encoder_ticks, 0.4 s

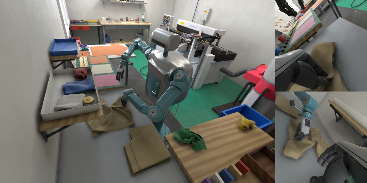R joints 54 97 -65 139 80 -29 -1, 358 -275 162, 10 10 -99, 70 70 14, 38, tips 15 20 124, 21 73 125, 4 73 125. L joints 58 22 -78 102 55 -58 -3, 391 -34 23, -1 4 -100, -21 98 4, 0, tips 16 -38 125, 21 -51 126, 8 -51 126. Torso joints 307. Base. Camera 678 831 860, -35 -73 -59, -92 38 7
2659,3151,1305,3624,2960,1714,2033,38,15,20,124,21,73,125,4,73,125,2705,2299,1156,3209,2679,1390,2010,0,16,-38,125,21,-51,126,8,-51,126,307,0,0,2048

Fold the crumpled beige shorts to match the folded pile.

2659,3151,1305,3624,2959,1714,2034,38,15,20,124,21,73,125,4,73,125,2701,2309,1169,3229,2670,1394,2031,0,20,-75,107,18,-28,114,5,-38,119,307,0,0,2048
